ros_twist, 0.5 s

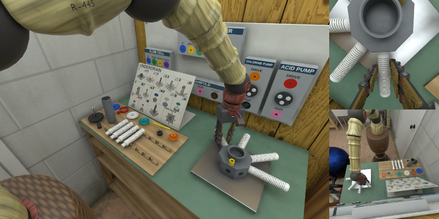R 664 -339 66, 1 0 -100, -54 84 -1, 31. Base. Camera 113 -348 571, 73 39 -56, 45 -89 -3

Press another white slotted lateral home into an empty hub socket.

twist: {linear: {x: -0.001, y: 0.004, z: 0.032}, angular: {x: 0.00, y: 0.00, z: 0.00}}
gripper: {position: 0.031}
cmd_vel: {linear: {x: 0.000, y: 0.000}, angular: {z: 0.002}}
